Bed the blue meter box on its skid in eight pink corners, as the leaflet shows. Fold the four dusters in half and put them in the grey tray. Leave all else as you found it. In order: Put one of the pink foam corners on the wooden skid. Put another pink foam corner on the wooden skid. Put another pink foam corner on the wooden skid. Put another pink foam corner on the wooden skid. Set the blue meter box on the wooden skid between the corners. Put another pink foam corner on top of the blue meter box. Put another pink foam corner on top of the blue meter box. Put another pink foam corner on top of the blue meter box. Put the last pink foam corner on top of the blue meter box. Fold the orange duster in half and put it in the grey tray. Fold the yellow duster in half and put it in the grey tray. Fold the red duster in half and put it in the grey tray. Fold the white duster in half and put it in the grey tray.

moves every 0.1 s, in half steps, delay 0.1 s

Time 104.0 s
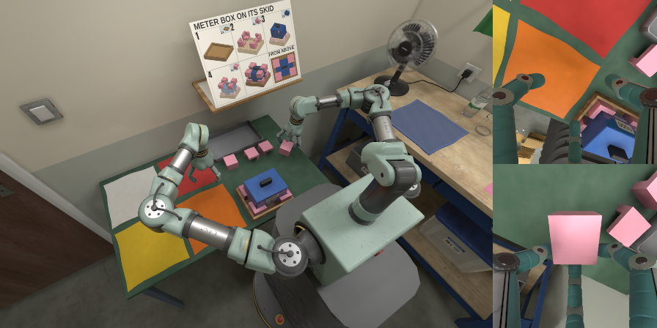C554 R555715446494600507439491579038t500461647i533520646m497502645e627642436 L459700386500600500501500600089t500553646i546474647m455474647e441648318

R505490458496466498500
R505490458498466499500
R505488458499466497500
R507488459499466497500
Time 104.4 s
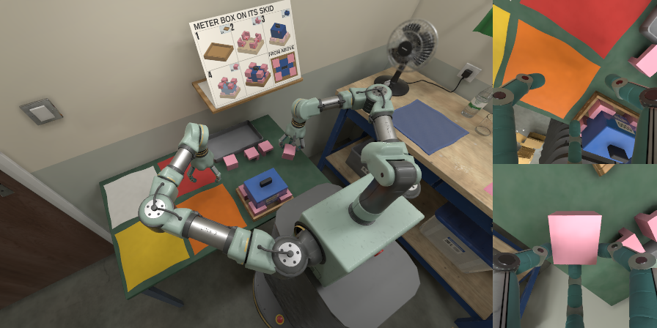C554 R555714439494600505423493564037t500462647i533520646m497502645e628642436 L459700386500600500501500600089t500553646i546474647m455474647e441648318

R507488459499466497500
R507488459499468497500
R507488459496468498500
R505488458496466498500
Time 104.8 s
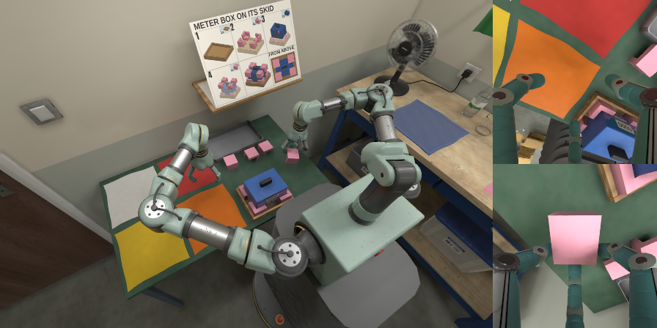C554 R556712431495600503412494547037t500462647i533520646m497502645e628641435 L459700386500600500501500600089t500553646i546474647m455474647e441648318

R507488459496466498500
R507488459499466497500
R507488459499468497500
R505488458499468497500
